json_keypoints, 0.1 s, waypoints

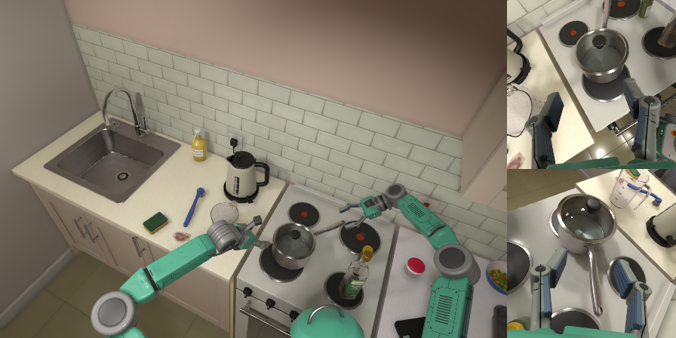R 643 -377 220, 11 80 -59, 99 -4 13, 60. L 588 -3 284, 35 -63 -70, -88 -48 0, 75. Base. Camera -28 202 1265, 68 -19 -71, -22 -97 5
{"right": {"points": [630.1, -473.1, 290.7, 603.2, -375.4, 215.1, 682.4, -378.5, 225.1]}, "left": {"points": [546.0, 72.1, 367.8, 546.1, -26.2, 284.2, 629.4, 19.7, 284.3]}, "base": [0.0, 0.0, 0.000]}

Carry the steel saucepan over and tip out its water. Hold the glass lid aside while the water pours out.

{"right": {"points": [629.0, -472.9, 290.6, 602.5, -374.6, 215.6, 681.7, -377.9, 225.9]}, "left": {"points": [545.1, 73.3, 367.6, 545.3, -25.7, 284.5, 629.2, 20.9, 284.7]}, "base": [-4.0, -13.2, 0.050]}
